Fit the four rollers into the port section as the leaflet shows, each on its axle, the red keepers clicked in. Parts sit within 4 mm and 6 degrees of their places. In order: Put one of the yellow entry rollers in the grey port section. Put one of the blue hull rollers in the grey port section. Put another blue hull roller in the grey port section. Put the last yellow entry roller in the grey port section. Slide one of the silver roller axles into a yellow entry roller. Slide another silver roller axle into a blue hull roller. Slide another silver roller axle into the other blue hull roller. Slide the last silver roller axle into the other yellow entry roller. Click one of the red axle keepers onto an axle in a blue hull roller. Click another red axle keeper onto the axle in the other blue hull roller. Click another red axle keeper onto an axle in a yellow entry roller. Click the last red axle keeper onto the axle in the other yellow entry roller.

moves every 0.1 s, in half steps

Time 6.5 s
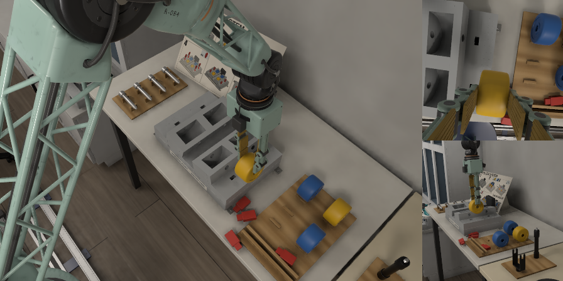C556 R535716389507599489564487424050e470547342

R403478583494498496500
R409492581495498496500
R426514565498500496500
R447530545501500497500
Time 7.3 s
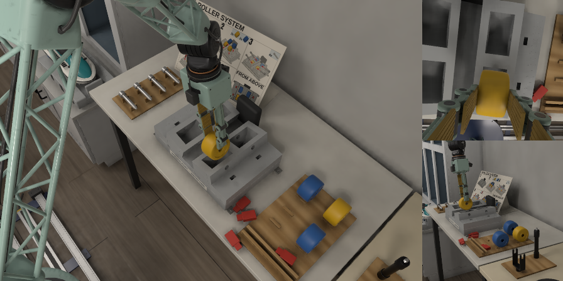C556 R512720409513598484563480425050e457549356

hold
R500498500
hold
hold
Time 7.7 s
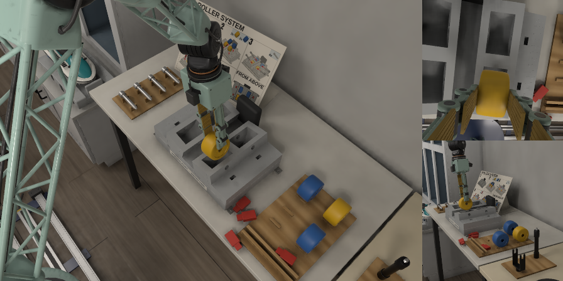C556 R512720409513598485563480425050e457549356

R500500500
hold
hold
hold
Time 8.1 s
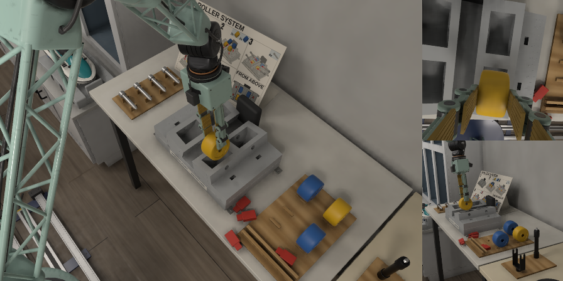C556 R512720409513598485563480425050e457549356

R501510497
R503524496
R505544493
R508556489
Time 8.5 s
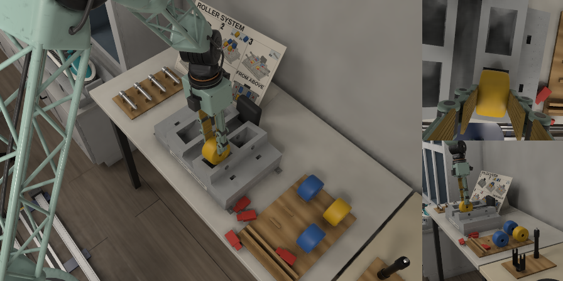C556 R513727408513598484563480425050e460552359

R508556489
R504544491499498498500
R504528494
R503516496
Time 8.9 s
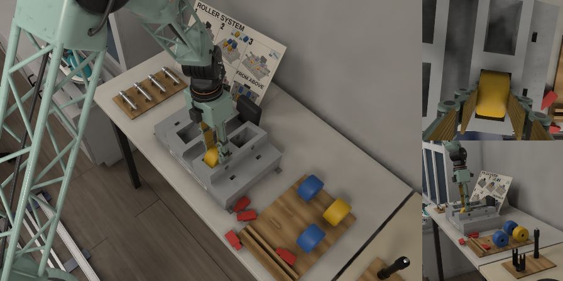C556 R514736406514598484564479426050e464556364

R501506497
hold
hold
hold
R498498501500500500520
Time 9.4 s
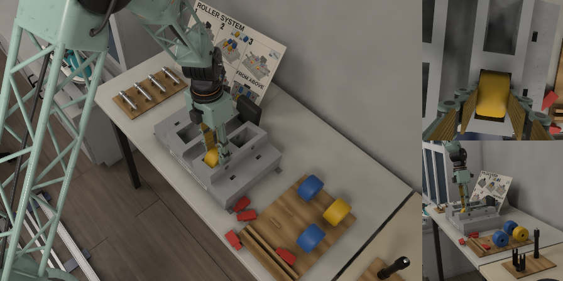C556 R514737406514598484564479426050e464557364

hold
R500496500
hold
R500500500
hold
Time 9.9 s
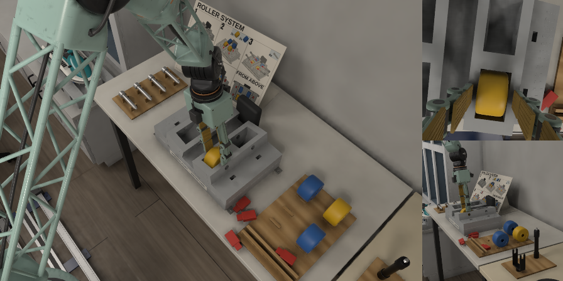C556 R514736406514598484564479426070e464556364

hold
hold
R498490501
R498476501
R506454495501500502500
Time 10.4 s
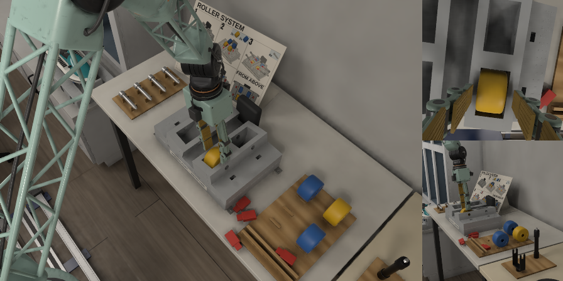C556 R514733406514598484564479426070e463555363

R521442485500502504503
R547446460501502506500
R572460438502500508500
R591474419505502509500
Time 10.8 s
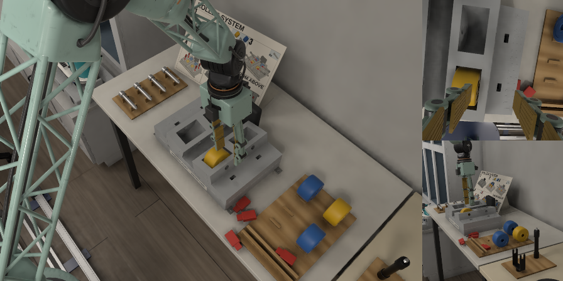C556 R526722396509599486564484425073e465550352

R597486412504502507500
R600496410503502505500
R600502410503502505500
R600506410504500503500
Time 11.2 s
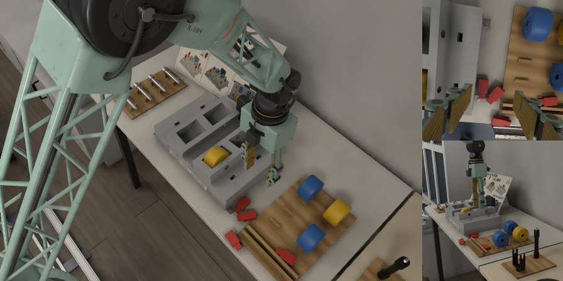C556 R547721377502600490564491424073e479550338

R600512410505500502500
R600516410504502500500
R600522410504500500500
R595528413504500498500
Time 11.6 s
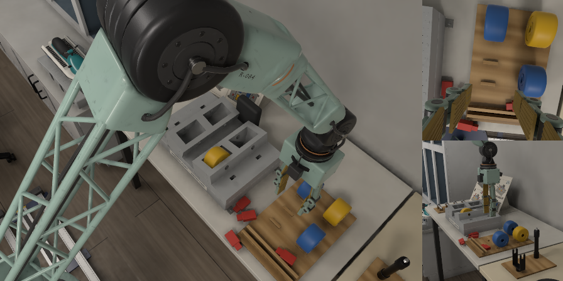C556 R566724360499600495564497423073e494555327

R592534417505500497500
R577540431504500495500
R558542447503502496500
R534534469500502496500
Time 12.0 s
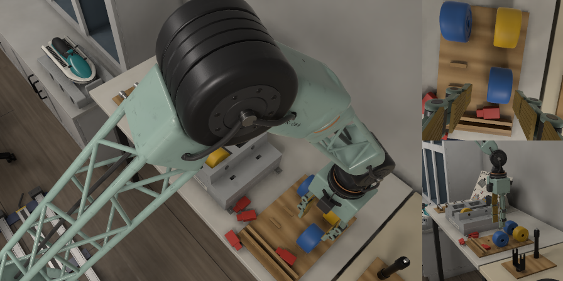C556 R584733344498600500564502423073e508562318

R520524483500500496500
R506510495
hold
hold
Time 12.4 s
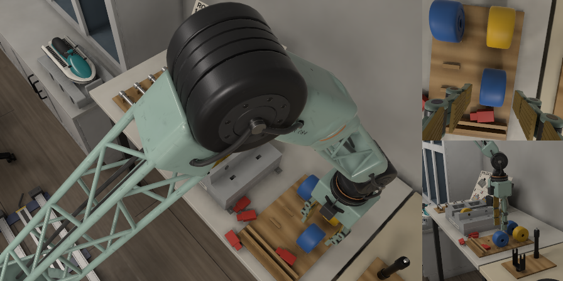C556 R585736342499600500564501423073e511564317

hold
R500512500
R498526501499498498500
R498542501
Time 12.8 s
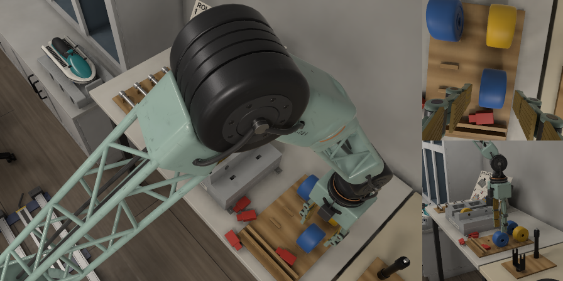C556 R585739342500600500564500424073e511565318

R498550501500496500500
R499542498
R500526500502500499466
R497510499
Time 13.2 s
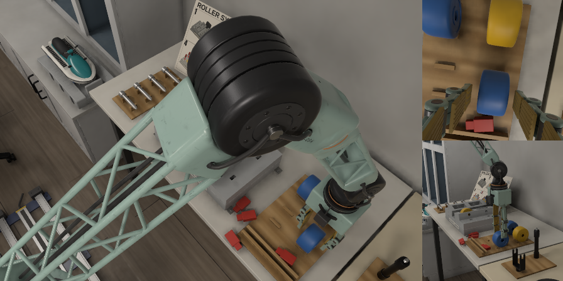C556 R585747342500600500565500424073e516569319

R500506500
hold
hold
hold
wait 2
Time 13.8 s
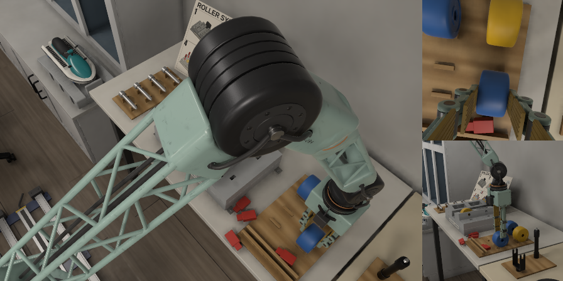C556 R585747342500600500565500424050e516570319

R500490500
R497476504
R489450517
R478428536501500502500
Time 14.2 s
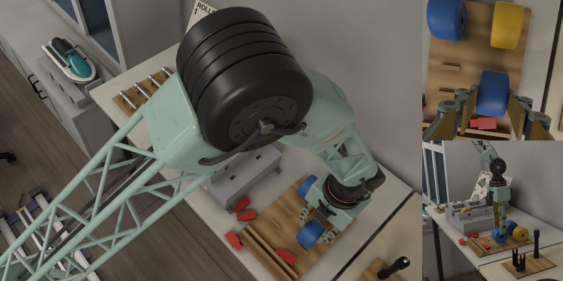C556 R583740345500600501565501424050e513566319

R461422560503500501500
R450432582504500503500
R439442596505500504500
R436450603507500505500
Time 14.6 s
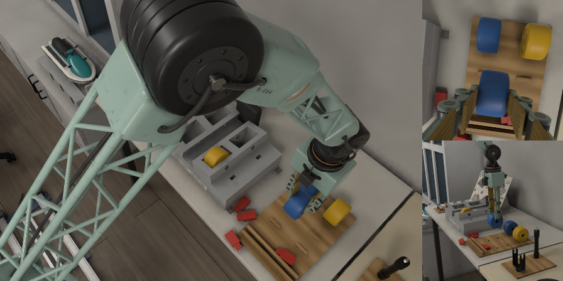C556 R572726363500600503565502424050e499557324

R435456605507500505500
R433462606507500505500
R432466609508500507500
R432468609508500507500
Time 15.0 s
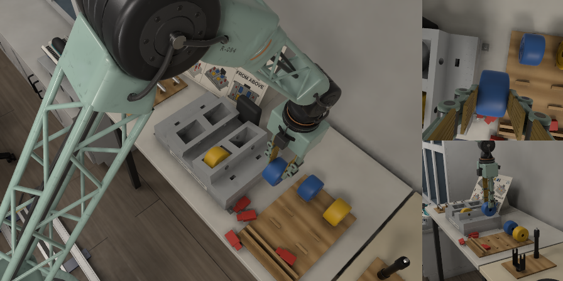C556 R559719383498600505565505424050e488553333

R433474611508500507500
R431478610508500507500
R431480610510500506500
R431482610510500506500
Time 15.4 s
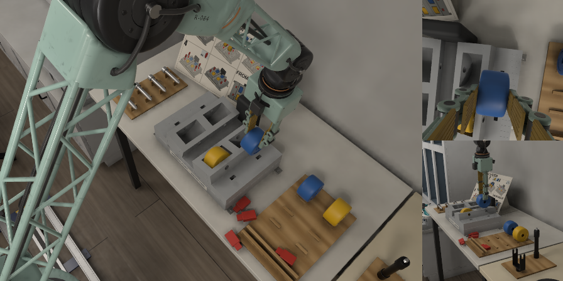C556 R542713410495599509564511424050e480552342

R431488612508500507500
R431496612508500507500
R432506609508498507500
R434514604509498509500
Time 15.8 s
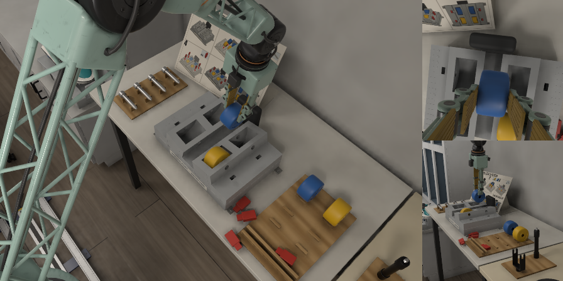C556 R527713433491599512564515425050e474555353

R446526586
R458534562505500506500
R474530538507500505500
R488520520
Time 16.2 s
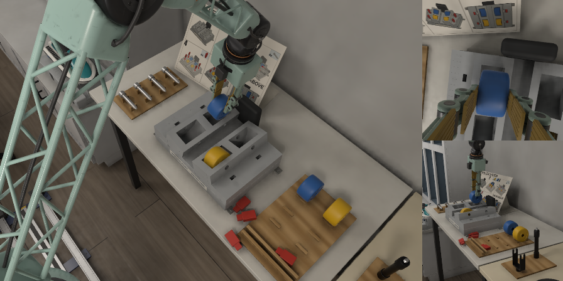C556 R519719446487598514564519426050e473560363

R496508506
R499504503
hold
hold
R501510502
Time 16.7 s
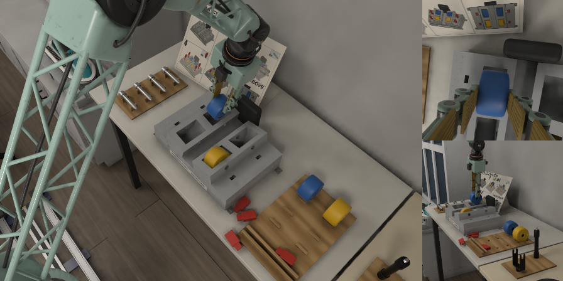C556 R519720446487598516564521426050e474560363

R497524504
R495544507501500502500
R493554508
R493556508
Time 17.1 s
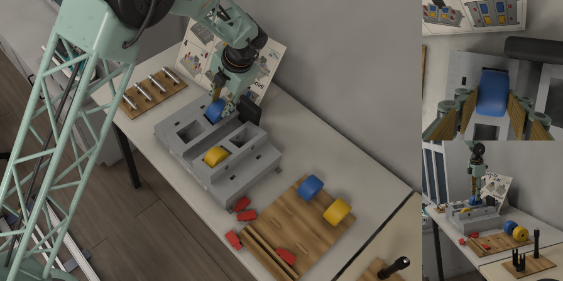C556 R518729447486598516564521426050e476565368

R495544507
R496528505
R497518504
hold
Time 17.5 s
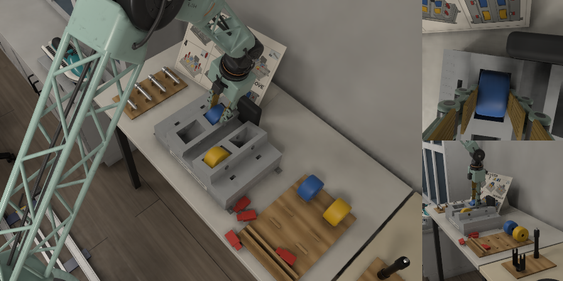C556 R517737449486598516564521426050e478568371

hold
R500500500500500500520
R500498500
hold
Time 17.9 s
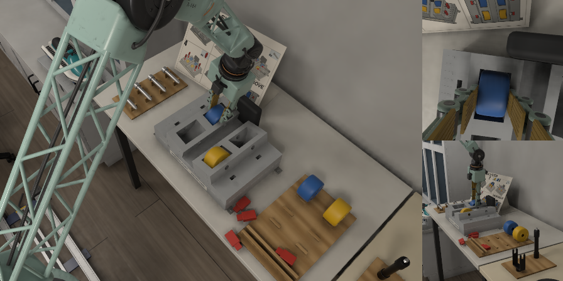C556 R517737449487598516564521426054e478568371

hold
hold
hold
hold
hold
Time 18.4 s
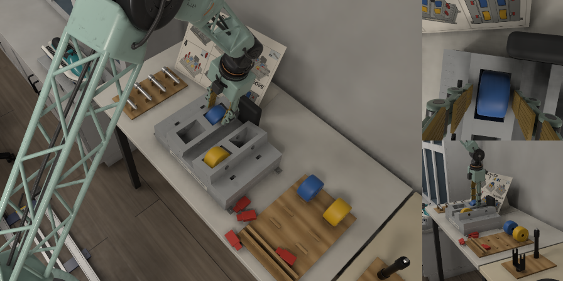C556 R517736449486598516564521426070e478568371

R501490497
R506478495
R518460482
R535450468499500498503
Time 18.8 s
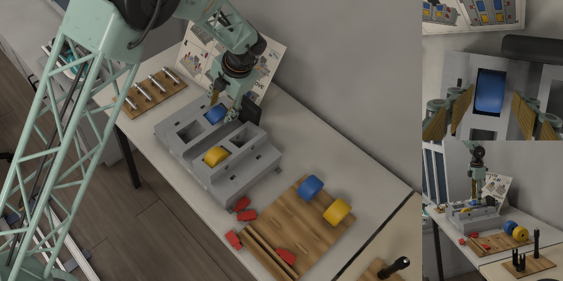C556 R520730446487598516564521426070e477566368

R560454447496500497500
R582466431495500496500
R594482420495500494500
R596488415493500495500
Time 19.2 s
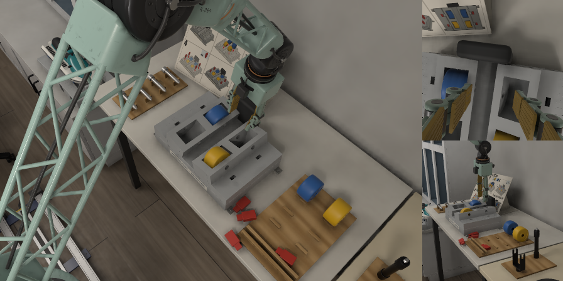C556 R537723431490599514565517426073e482562358

R597496414493500495500
R600502415492500493500
R600504415491502491500
R598508416489502492500
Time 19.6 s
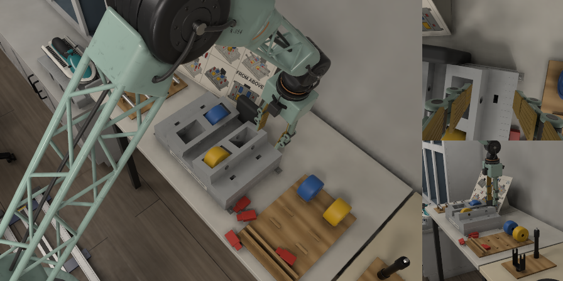C556 R559723412493599510565512425073e492563349

R598514416490502494500
R600518415490500494500
R598524416489500492500
R592530421491502491500
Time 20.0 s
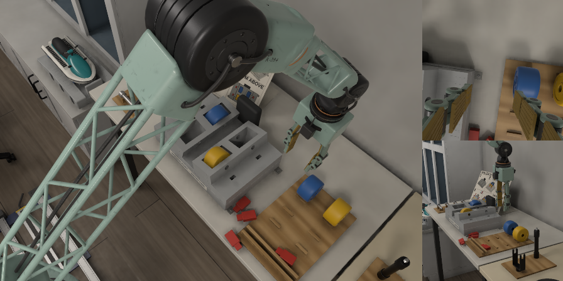C556 R580727394496600505565506424073e503568343

R576538434491502491500
R557540448492500493500
R535534473
R520522485495502496500
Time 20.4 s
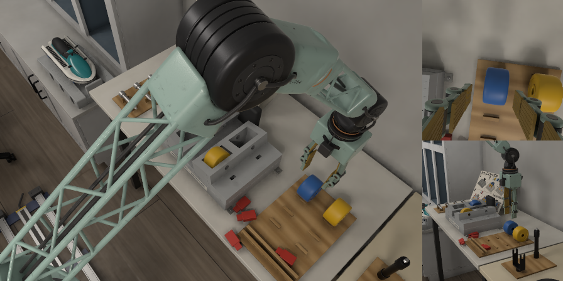C556 R591734385498600501564502424073e512574340

R506512495
hold
hold
hold
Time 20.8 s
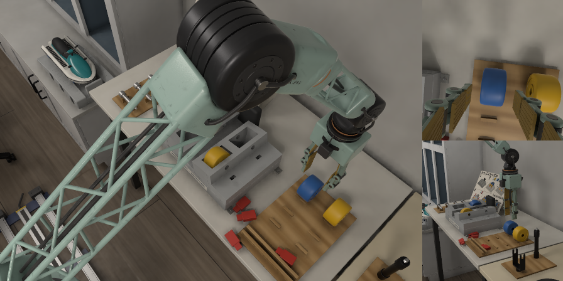C556 R592735384499600500564501423073e513575340

R500512500499498498500
R499524498
R500542500
R500550500500498500500
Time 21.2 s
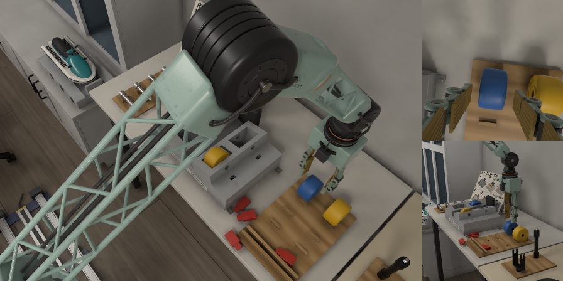C556 R592742384500600500565500424073e514577342

R500542500
R500526500499500498466
R500510500
R500508500
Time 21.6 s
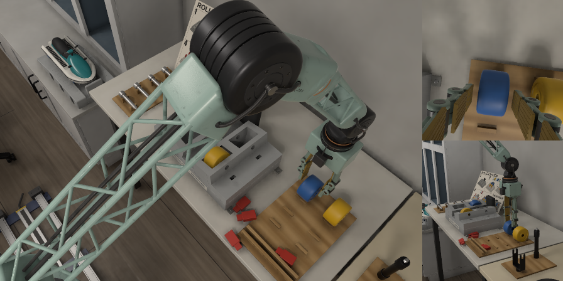C556 R592747384500600500565500424069e517581343

hold
hold
hold
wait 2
R500490500
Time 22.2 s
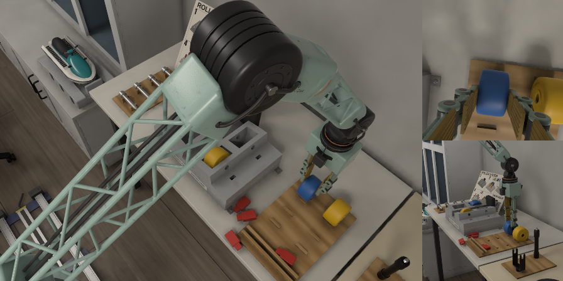C556 R592747384500600499565499424050e517581343

R496476502
R487450509
R473428521497500499500
R450418539493498499500
